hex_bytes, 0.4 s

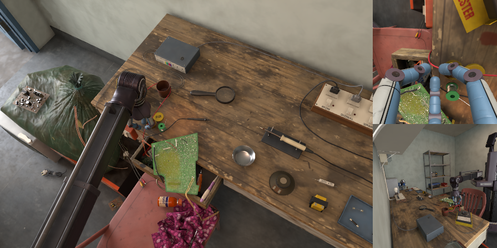R -270 1017 535, -7 99 -11, 86 12 49, 16, tips 0 -17 147, 14 8 146, -14 8 146. Camera 1059, -9 88 46, 100 10 0

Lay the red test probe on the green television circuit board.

800804838800800800E23800800800800800800800800800
